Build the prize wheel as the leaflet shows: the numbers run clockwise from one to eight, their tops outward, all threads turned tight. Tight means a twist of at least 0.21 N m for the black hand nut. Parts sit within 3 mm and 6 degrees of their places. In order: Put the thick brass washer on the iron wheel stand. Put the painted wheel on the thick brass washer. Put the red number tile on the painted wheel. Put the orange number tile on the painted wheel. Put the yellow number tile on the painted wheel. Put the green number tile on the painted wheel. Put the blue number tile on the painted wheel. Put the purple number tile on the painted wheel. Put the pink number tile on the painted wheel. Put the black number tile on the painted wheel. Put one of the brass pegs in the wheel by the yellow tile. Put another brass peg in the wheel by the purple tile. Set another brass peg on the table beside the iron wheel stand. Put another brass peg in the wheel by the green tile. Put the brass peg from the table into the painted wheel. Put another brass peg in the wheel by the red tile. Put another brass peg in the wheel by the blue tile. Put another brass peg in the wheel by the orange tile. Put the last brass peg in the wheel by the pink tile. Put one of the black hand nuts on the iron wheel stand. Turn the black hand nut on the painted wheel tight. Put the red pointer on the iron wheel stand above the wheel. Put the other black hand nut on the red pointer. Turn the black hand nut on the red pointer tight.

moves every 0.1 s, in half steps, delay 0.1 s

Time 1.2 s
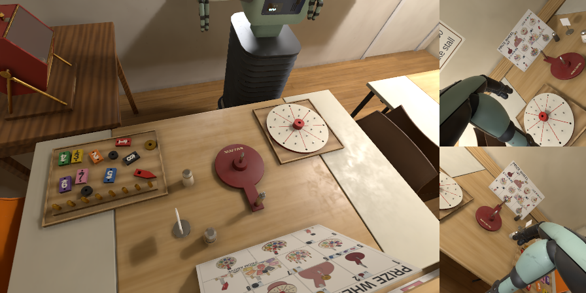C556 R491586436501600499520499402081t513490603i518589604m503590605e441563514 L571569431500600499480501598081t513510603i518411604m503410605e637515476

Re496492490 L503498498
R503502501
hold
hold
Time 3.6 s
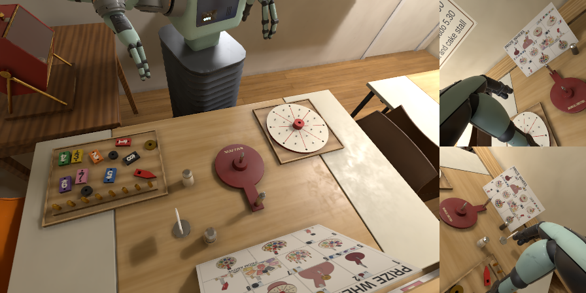C556 R452585367500600500557500418081t513490603i518589604m503590605e376561422 L527568394500600500443500582081t513510603i518411604m503410605e572511463

B505461524
B503468519
B502477514
B502486509
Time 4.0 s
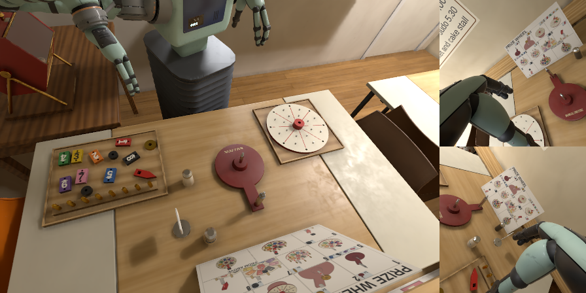C556 R448585354500600500562500422081t513490603i518589604m503590605e368561401 L522568386500600500438500578081t513510603i518411604m503410605e561511457

hold
hold
hold
hold
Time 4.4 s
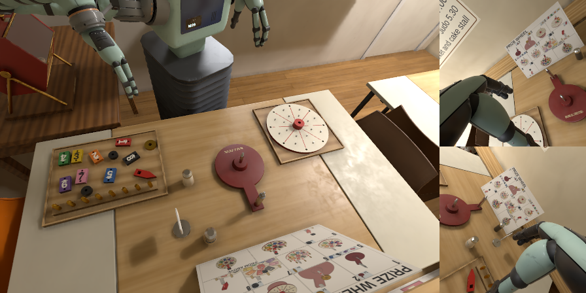C556 R448585353500600500563500422081t513490603i518589604m503590605e367561397 L521568385500600500437500578081t513510603i518411604m503410605e558511456

hold
hold
hold
hold
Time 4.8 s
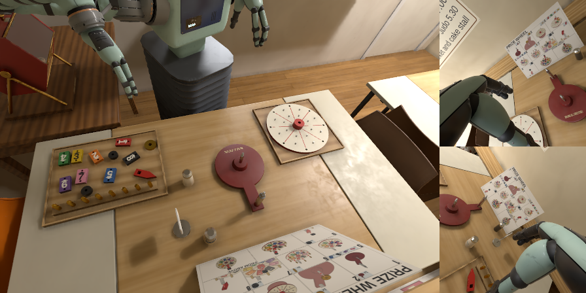C556 R448585352500600500563500422081t513490603i518589604m503590605e367561397 L521568385500600500437500578081t513510603i518411604m503410605e558511456

R500500504
hold
R499506503500496500500t500503501i500497501m500497500 L504506502t500497501i500503501m500503500
R499526506500476500500t500509501i500491501m500491500e494534501 L522528505t500492501i500509501m500509500
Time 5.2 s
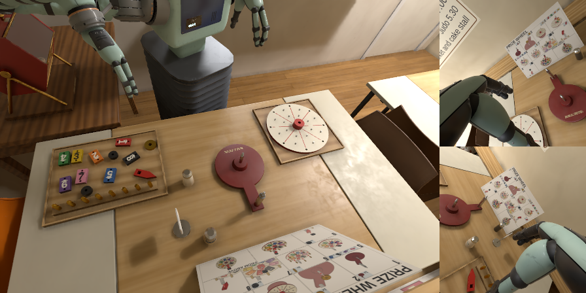C556 R448585353500600500563500423081t513490603i518589604m503590605e366561397 L521568385500600500437500578081t513510603i518411604m503411605e558511456

R498548508500454500500t500512501i500489501m500488500e490570499 L543552509t500488501i500511501m500512500
R496570509500434500500t500512500i500488500m500488500e490580504 L560570510500498500500t500489500i500511500m500512500
R496582512500422500500t500504500i500499500m500499500e496566505 L570584511t500495500i500502500m500501500
R495586515500418500500t500514500i500492500m500496500e500556500 L575590510500498500500t500485500i500509500m500504500
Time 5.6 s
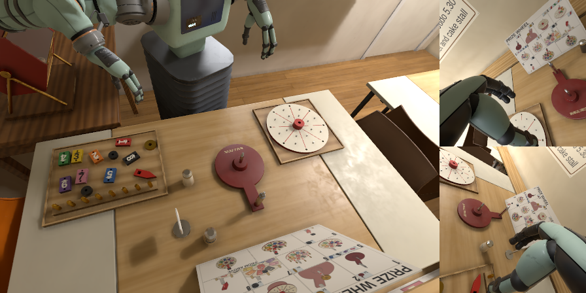C556 R447597354500600500588500453061t513502605i518576606m503577605e365573398 L531580386500600500436500577062t513498605i518424605m503423605e565515456

R495586515500416500500t500502500i500500499m500499500e507546489 L576588512t500496500i500502500m500501500e527522502
R494586513500416500500t500512500i500493500m500495500 L574588513500498500500t500488500i500508500m500506500e550544505
R494586513498418501500t500496500i500501500m500498500 L572586514t500505500i500498500m500501500
R497586514498418501500m500498500 L576590512500498500500
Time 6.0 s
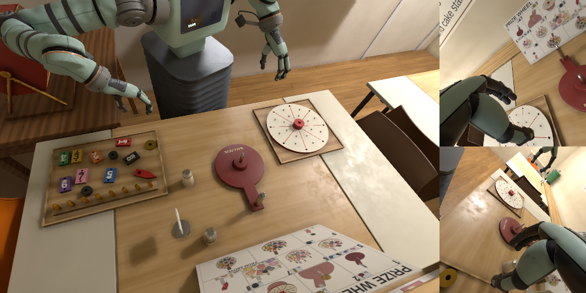C556 R446616357500600501599499514050t513511605i518572605m503575605e366583396 L548600388500600500435499576049t513489605i518429606m503426605e576523457

R495584515500416500500 L576588512m500499500
R492586514500416500500 L574590513499498498500
R492586514498418501500e537520449 L573588512
R494586513498418501500e541532452 L573588512500498500500
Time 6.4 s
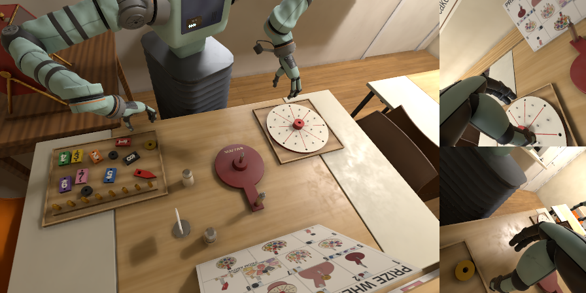C556 R445635360500600501571499570056t513505605i518574606m503574605e372587386 L564619390500600500435500576057t513495605i518426606m503425605e587535458

R495586515500418500500e543530452 L573588512
R495584515500418500500e545538458 L574590513497498499500
R494580513498422501500e543550471 L574588513
R496566512498438501500 L573586512499498498500
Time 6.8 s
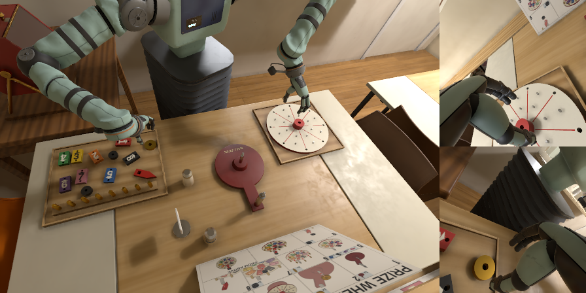C556 R443654362500600501517499599056t513505605i518574606m503574605e382595376 L580639392500600500434500575057t513495605i518426606m503425605e595549461

R496546509498456501500 L568582512500498500500
R499524506497476499500 L555568509
L542550507
R499502503500500500500 L521526504
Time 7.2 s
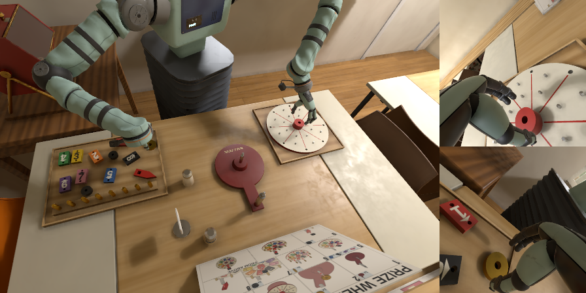C556 R443662363500600500488500599056t513505605i518574606m503574605e387602374 L594655394500600501433499574057t513495605i518426606m503425605e599561463

L506506501499498498500
hold
hold
hold
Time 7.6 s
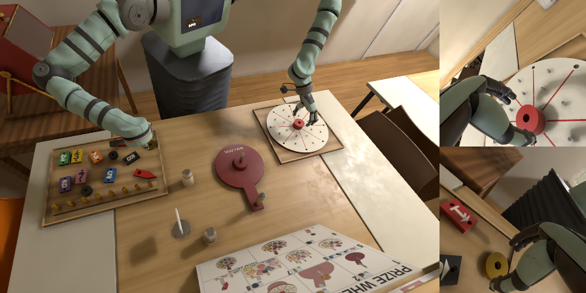C556 R443662363500600500488500599056t513505605i518574606m503574605e387602373 L596657395500600500433500574057t513495605i518426606m503425605e600564464

hold
R499502503
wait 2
R499504503500502500500
R499516503500506500500
R501528502500510500500
R501530502500510500500
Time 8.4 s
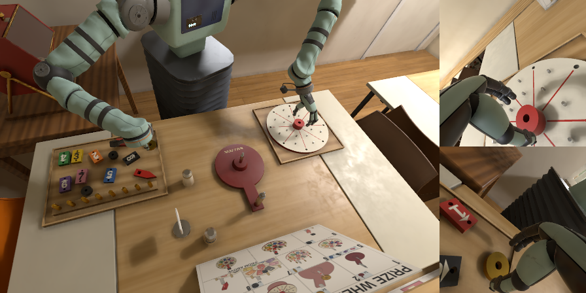C556 R443664364500600500490500600056t513505605i518574606m503574605e387604374 L596657394500600500433500574057t513495605i518426606m503425605e600564464

R499526503
R499516503
hold
hold
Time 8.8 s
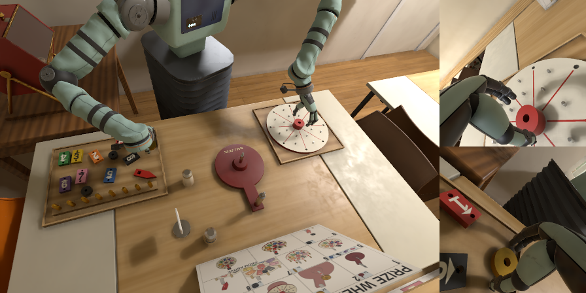C556 R443669364500600501495499600056t513505605i518574606m503574605e388607376 L596657394500600500433500574057t513495605i518426606m503425605e600564464

hold
Rt500503500i500496500m500495500
hold
Rt500503500i500496500m500495500
Rt500503500i500495500m500495500
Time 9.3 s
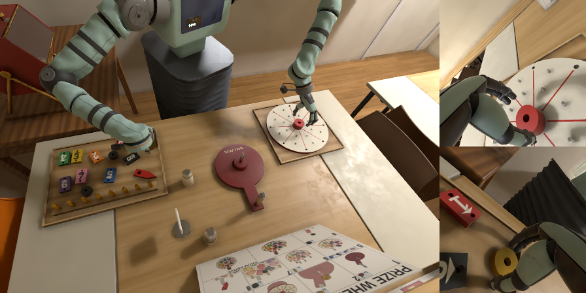C556 R443669364500600501495499600051t513507605i518571606m503570605e388607376 L596657394500600500433500574057t513495605i518426606m503425605e600564464

R498502501t500503500m500495500
Rt500503500i500495500m500495500
Rt500504500i500495500m500495500
Ri500495500m500495500
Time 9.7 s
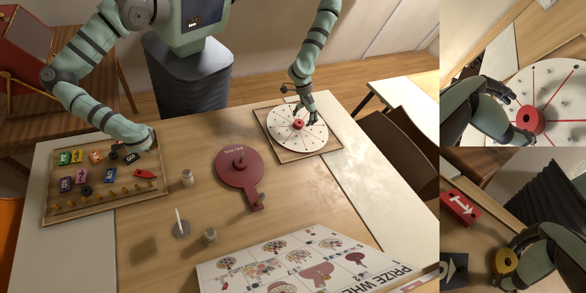C556 R443669364500600501495499600043t513510605i518566606m503564605e388607376 L596657394500600500433500574057t513495605i518426606m503425605e600564464

Rt500504500i500494500m500495500
Rt500504499i500497499m500498499
Rt501515497i500491498m500496498
Rt502525494i499486496m500493497
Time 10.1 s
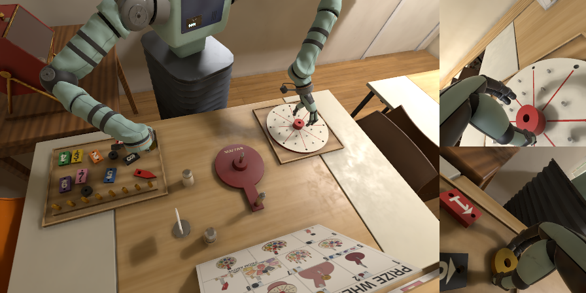C556 R443669364500600501495499600038t513512605i518562605m503561605e388607376 L596657394500600500433500574057t513495605i518426606m503425605e600564464

Rt502527493i499483495m500491497
Rt502527493i499482495m501489497
Ri499482495
Rt501524494i500484496m501490497
